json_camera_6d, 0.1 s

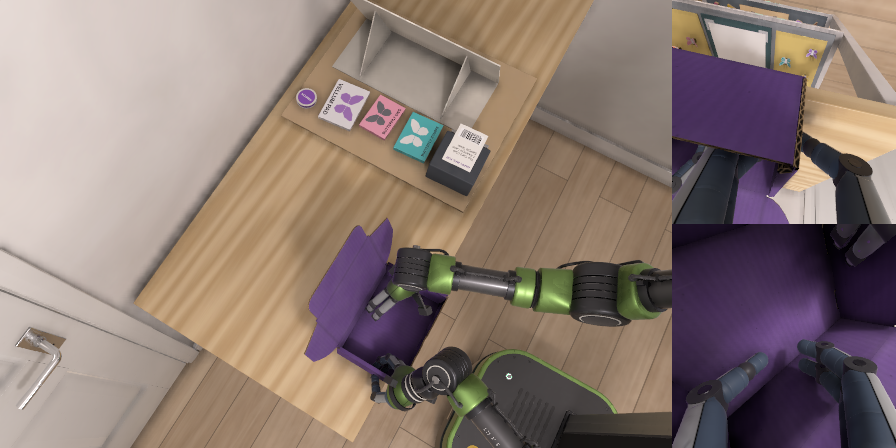R 107 196 1321, -42 58 70, -68 32 -67, 32, tips 0 -26 146, 12 23 147, -12 23 147. L 95 335 1269, -38 -3 92, -46 87 -17, 4, tips 0 14 142, 12 -6 142, -12 -8 143. Base. Camera 2144, 0 -33 -94
{"right": {"position": [0.107, 0.196, 1.321], "rotation": [0.605, 0.754, -0.256, -0.676, 0.316, -0.666], "gripper": 0.032, "thumb": [0.000, -0.026, 0.146], "index": [0.012, 0.023, 0.147], "middle": [-0.012, 0.023, 0.147]}, "left": {"position": [0.095, 0.335, 1.269], "rotation": [0.801, 0.490, 0.344, -0.461, 0.871, -0.166], "gripper": 0.004, "thumb": [0.000, 0.014, 0.142], "index": [0.012, -0.006, 0.142], "middle": [-0.012, -0.008, 0.143]}, "base": [0.000, 0.000, 0.000]}

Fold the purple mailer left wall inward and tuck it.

{"right": {"position": [0.099, 0.193, 1.334], "rotation": [0.602, 0.752, -0.268, -0.680, 0.307, -0.666], "gripper": 0.059, "thumb": [0.000, -0.053, 0.148], "index": [0.012, 0.023, 0.147], "middle": [-0.012, 0.023, 0.147]}, "left": {"position": [0.079, 0.324, 1.274], "rotation": [0.784, 0.517, 0.343, -0.465, 0.856, -0.226], "gripper": 0.000, "thumb": [0.000, -0.010, 0.130], "index": [0.012, 0.004, 0.137], "middle": [-0.012, 0.011, 0.133]}, "base": [0.000, 0.000, 0.000]}
